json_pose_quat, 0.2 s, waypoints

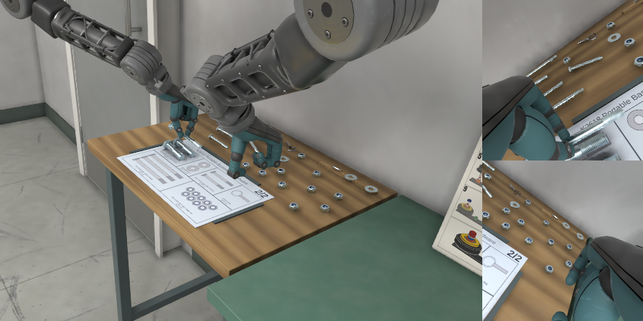R 213 -236 128, -1 0 -100, 100 3 -1, 22, tips 16 21 106, 17 73 108, 6 43 74, -10 40 66. L 281 132 56, 0 0 -100, -100 -4 0, 0, tips 15 -37 124, 16 -57 125, 7 -44 63, -10 -42 56. Base. Camera -296 -847 568, 55 70 -46, 80 -59 5
{"right": {"position": [0.213, -0.236, 0.128], "rotation": [0.002, -0.698, -0.716, 0.002], "gripper": 0.022, "thumb": [0.016, 0.021, 0.106], "index": [0.017, 0.073, 0.108], "middle": [0.006, 0.043, 0.074], "ring": [-0.010, 0.040, 0.066]}, "left": {"position": [0.281, 0.132, 0.056], "rotation": [0.001, -0.723, 0.691, 0.000], "gripper": 0.000, "thumb": [0.015, -0.037, 0.124], "index": [0.016, -0.057, 0.125], "middle": [0.007, -0.044, 0.063], "ring": [-0.010, -0.042, 0.056]}, "base": [0.000, 0.000, 0.000]}

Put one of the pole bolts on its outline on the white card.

{"right": {"gripper": 0.023, "index": [0.016, 0.073, 0.108], "middle": [0.006, 0.043, 0.075]}, "left": {"position": [0.235, 0.107, 0.055], "rotation": [0.001, -0.720, 0.694, 0.000], "thumb": [0.016, -0.047, 0.121], "index": [0.018, -0.046, 0.122]}}
